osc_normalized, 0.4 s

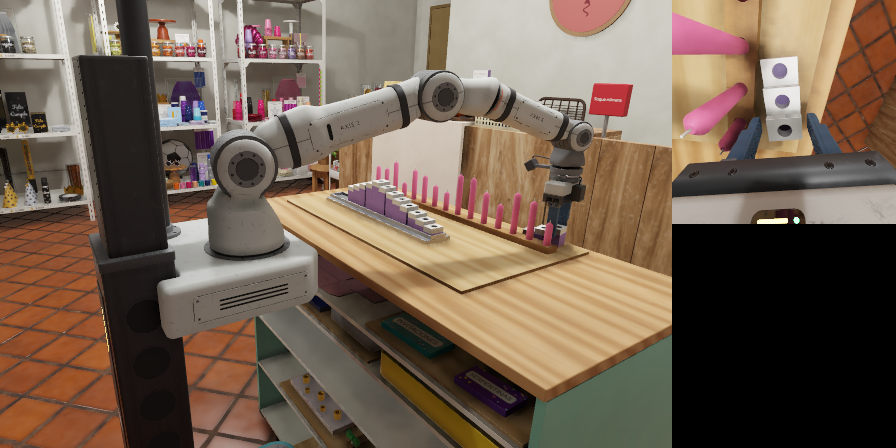R 782 -184 50, 0 0 -100, 98 22 0, 56. Base. Camera -245 -820 409, 50 81 -31, 85 -52 1

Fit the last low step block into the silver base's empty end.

[0.002, 0.000, -0.032, 0.000, 0.000, 0.000, -0.01, 0.000, 0.000, 0.000]
